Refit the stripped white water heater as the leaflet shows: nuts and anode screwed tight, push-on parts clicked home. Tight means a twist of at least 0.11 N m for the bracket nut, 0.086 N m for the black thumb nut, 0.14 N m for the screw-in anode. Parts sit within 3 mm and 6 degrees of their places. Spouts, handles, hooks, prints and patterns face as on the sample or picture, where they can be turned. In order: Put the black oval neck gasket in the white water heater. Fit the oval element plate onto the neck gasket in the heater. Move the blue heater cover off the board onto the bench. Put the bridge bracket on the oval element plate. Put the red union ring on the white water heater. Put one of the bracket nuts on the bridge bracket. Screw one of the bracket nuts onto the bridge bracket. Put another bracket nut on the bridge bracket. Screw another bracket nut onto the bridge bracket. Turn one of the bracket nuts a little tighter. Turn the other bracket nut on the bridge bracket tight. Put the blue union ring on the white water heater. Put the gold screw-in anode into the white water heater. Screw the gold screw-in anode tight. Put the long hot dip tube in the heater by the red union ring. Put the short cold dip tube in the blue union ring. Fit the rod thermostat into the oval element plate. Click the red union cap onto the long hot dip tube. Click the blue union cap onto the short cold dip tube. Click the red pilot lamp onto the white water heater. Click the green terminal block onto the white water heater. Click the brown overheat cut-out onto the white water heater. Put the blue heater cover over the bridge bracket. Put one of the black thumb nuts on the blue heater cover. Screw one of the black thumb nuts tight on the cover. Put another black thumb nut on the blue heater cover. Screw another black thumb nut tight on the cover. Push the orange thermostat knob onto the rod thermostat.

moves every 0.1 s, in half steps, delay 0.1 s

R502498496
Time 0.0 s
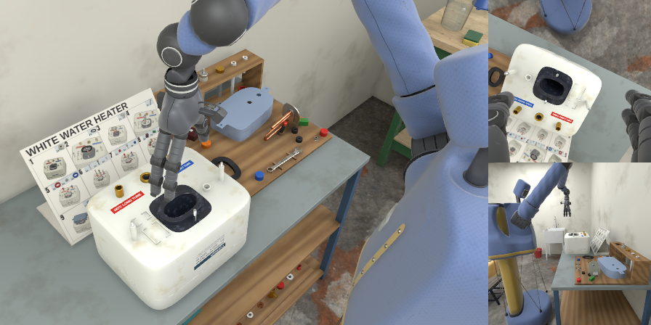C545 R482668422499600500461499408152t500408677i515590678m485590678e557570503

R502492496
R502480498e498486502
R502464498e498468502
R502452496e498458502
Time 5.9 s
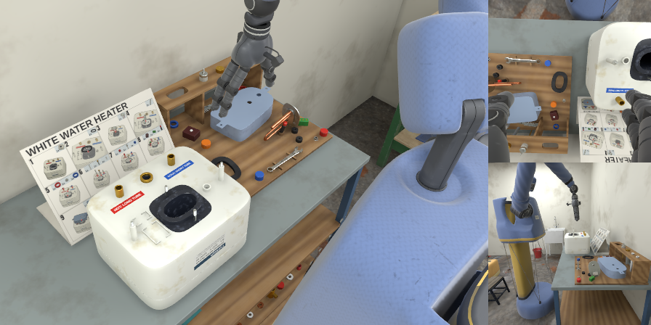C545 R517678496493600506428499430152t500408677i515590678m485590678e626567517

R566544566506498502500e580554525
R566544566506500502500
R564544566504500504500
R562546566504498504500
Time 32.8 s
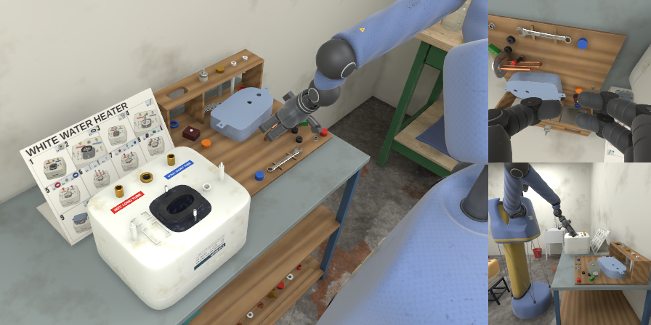C545 R540717512465581548432513428018t500479659i515519660m485519660e654605521

R545544577517498511500
R545542577517498511500e644610471
R545542575517498511500e644604457
R543540573515498511500e639604447
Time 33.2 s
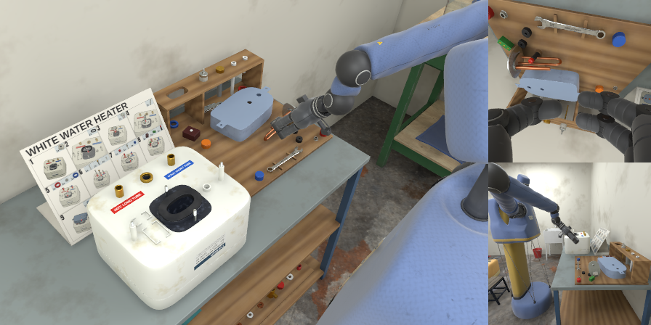C545 R550727529459572556432517429018t500479659i515519660m485519660e681626519

R545542575515498513500e636600439
R545542579517498513500
R547542583517498513500
R547544581517496513500
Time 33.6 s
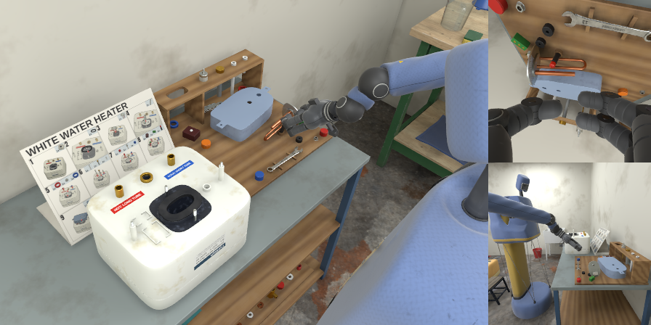C545 R560736547454562563431520430018t500479659i515520660m485519660e705644509

R545540577517496513500
R541536572517498513500
R524528557513498509500
R504520538508498505500
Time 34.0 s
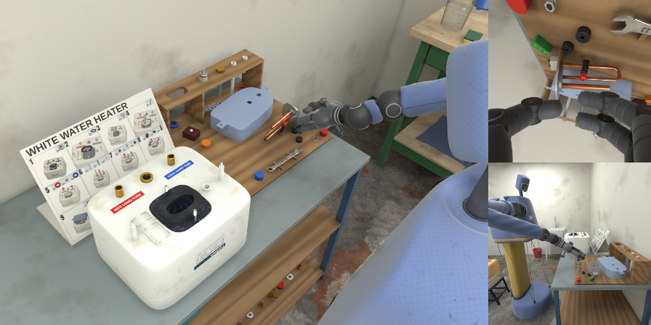C545 R570746564449552569430522432018t500479659i515520660m485519660e717653500

R493510518
hold
R498496498
hold
